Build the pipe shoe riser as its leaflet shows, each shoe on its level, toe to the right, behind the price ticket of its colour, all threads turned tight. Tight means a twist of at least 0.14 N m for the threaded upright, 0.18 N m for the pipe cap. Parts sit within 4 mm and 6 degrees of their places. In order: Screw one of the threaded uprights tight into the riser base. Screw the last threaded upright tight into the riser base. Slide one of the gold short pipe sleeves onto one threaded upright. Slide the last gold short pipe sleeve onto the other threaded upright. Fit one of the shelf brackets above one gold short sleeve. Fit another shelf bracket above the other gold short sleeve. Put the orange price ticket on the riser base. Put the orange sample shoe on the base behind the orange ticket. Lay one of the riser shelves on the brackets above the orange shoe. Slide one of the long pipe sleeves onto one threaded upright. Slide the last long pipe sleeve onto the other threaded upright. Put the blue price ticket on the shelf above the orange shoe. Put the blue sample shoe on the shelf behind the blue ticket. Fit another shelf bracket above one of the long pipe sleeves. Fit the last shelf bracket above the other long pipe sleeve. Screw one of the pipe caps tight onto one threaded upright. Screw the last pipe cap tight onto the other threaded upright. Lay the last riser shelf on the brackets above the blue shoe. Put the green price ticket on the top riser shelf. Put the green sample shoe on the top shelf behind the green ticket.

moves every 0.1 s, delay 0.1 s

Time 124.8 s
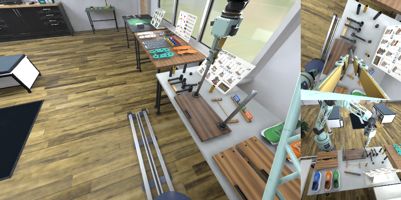C547 R599588423500600500588500548020e573471313 E537548

R500500500500538500500
R500500500500524500500
hold
hold
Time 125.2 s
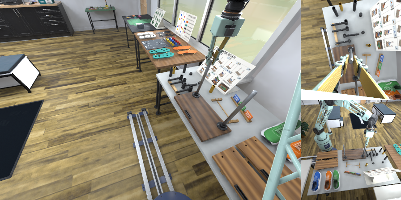C547 R599588423500600500600500499020e573471313 E537548

R500500500500500500510
hold
hold
hold
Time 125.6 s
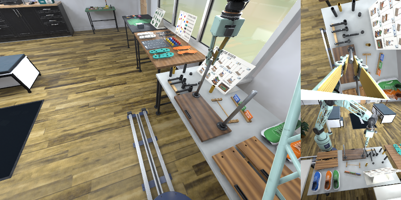C547 R599588423500600500600500498025e573471313 E537548

hold
R500500500500490500500
R500500500500473500500
R500500500500462500500
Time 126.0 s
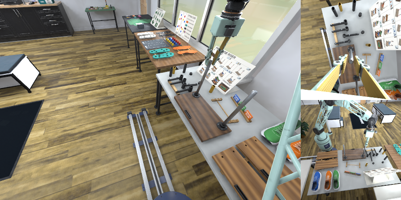C547 R599588423500600500600500503030e573471313 E537548

R500500500500459500500
R500500500500459500500
R500500500500467500500
R500500500500483500500
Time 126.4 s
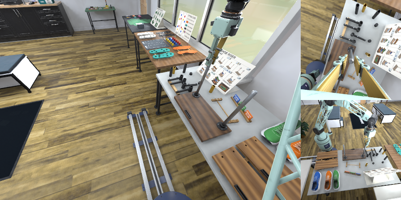C547 R599588423500600500582500557030e573470313 E537548

R500500500500495500500
hold
R500500500500501500470
hold
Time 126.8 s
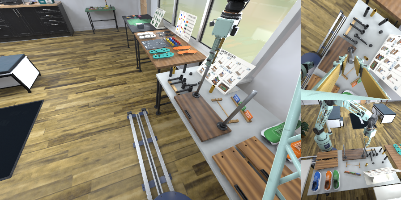C547 R599588423500600500572500570030e573470312 E537548

hold
hold
hold
hold
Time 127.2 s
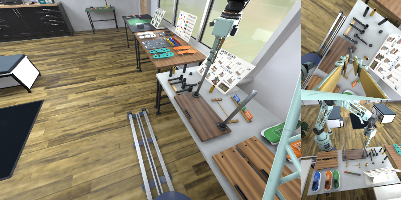C547 R599588423500600500572500569020e573470312 E537548

R500500500500507500500
R500500500500523500500
R500500500500536500500
R500500500500542500500
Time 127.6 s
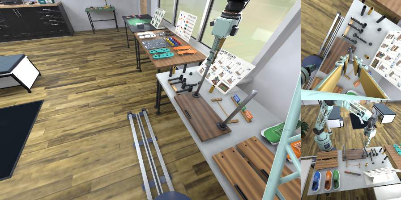C547 R599588423500600500581500559020e573470312 E537548

R500500500500542500500
R500500500500537500500
R500500499500522500500
R500500500500508500500
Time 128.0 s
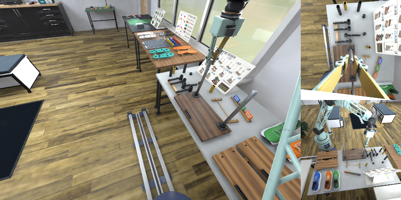C547 R599588423500600500600500505020e573470313 E537548

hold
hold
R500500500500500500517
hold
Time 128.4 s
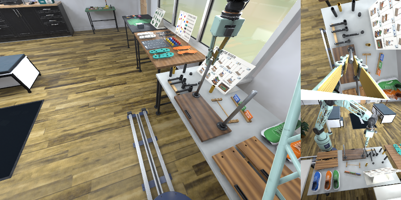C547 R599588423500600500600500498020e573470313 E537548

hold
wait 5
R500500500500500500463
hold
hold
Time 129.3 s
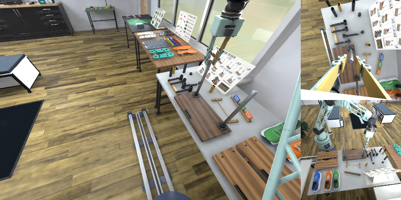C547 R599588423500600500600500498037e573470313 E537548

hold
hold
hold
hold
